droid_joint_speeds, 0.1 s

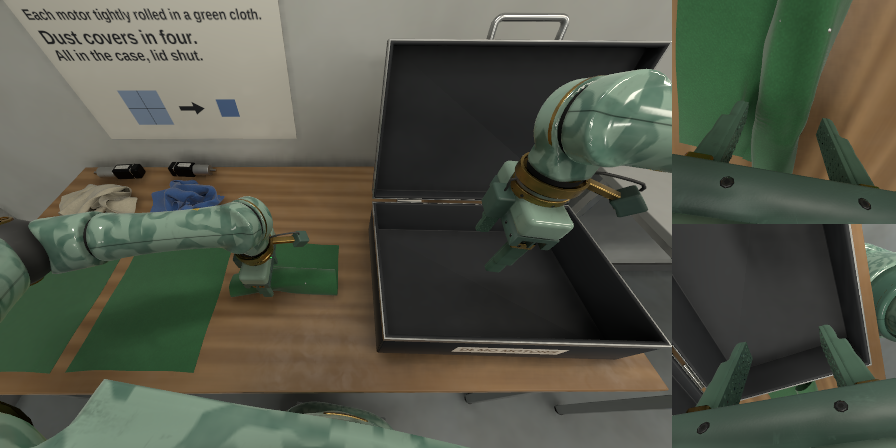R joints 106 50 -96 123 129 -106 16, 399 -197 234, 0 1 -100, -100 0 0, 66. L joints 61 49 -81 121 88 -104 23, 380 197 48, 8 2 -100, -98 -16 -8, 67. Torso joints 339. Base. Head 8 52. Camera 140 11 569, 62 9 -78, 15 -99 0

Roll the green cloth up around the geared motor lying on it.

[0.00, 0.00, 0.00, 0.00, 0.00, 0.00, 0.00, 0.40, -0.25, 0.06, -0.13, 0.40, -1.00, -0.04, 0.42, 0.42, 0.000, 0.000, 0.000, 0.00, 0.00, 0.00]
